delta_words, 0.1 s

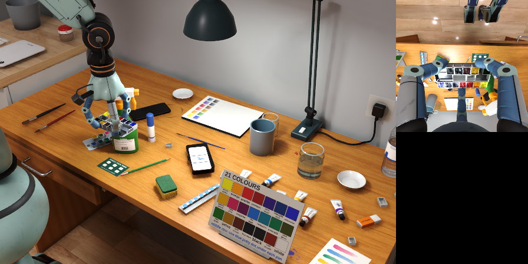R -236 633 988, 0 100 0, -42 0 91, 67, tips 0 -39 146, 33 18 146, -43 24 146. Base. Camera 1615, -1 56 83, 100 1 0

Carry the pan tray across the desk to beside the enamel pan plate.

R up 1 away 1 close 15t499504499i493503499m515491497 B499504500
